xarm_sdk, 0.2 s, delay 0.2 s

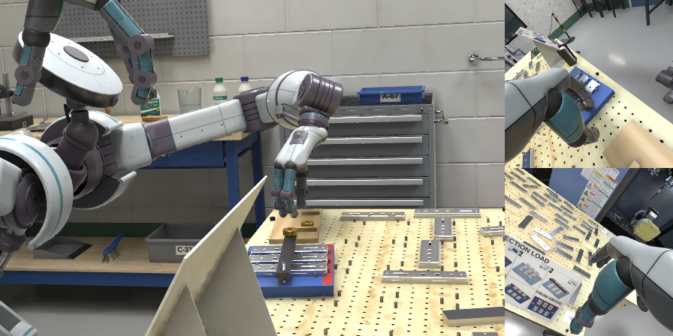R 561 -810 445, 0 0 -100, 100 0 0, 119, tips 21 -14 152, 30 130 154, 6 130 155. L 636 45 100, 0 2 -100, 24 97 2, 46, tips 21 -25 153, 34 -91 155, 9 -91 155. Camera 944 -1650 521, -22 96 -19, 97 22 -6
right.set_servo_cartesian([560.8, -809.6, 444.5, 179.9, -0.1, 90.0])
right.set_gripper_position(850)
right.move_thumb(21.3, -13.6, 151.9)
right.move_index(29.9, 129.6, 153.6)
right.move_middle(5.8, 130.3, 154.5)
left.set_servo_cartesian([635.9, 45.0, 100.0, 179.0, -0.1, 166.0])
left.set_gripper_position(327)
left.move_thumb(21.3, -24.9, 152.8)
left.move_index(34.2, -90.7, 154.5)
left.move_middle(9.5, -91.5, 154.5)

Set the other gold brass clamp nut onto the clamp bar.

right.set_servo_cartesian([561.0, -809.5, 443.7, 180.0, 0.0, 89.9])
right.move_thumb(21.2, -13.5, 151.9)
right.move_index(30.0, 129.5, 153.6)
right.move_middle(5.7, 130.2, 154.5)
left.set_servo_cartesian([636.7, 84.9, 97.7, 180.0, 0.3, 206.9])
left.set_gripper_position(332)
left.move_thumb(21.2, -24.2, 153.2)
left.move_index(34.2, -90.5, 154.5)
left.move_middle(9.5, -91.4, 154.5)
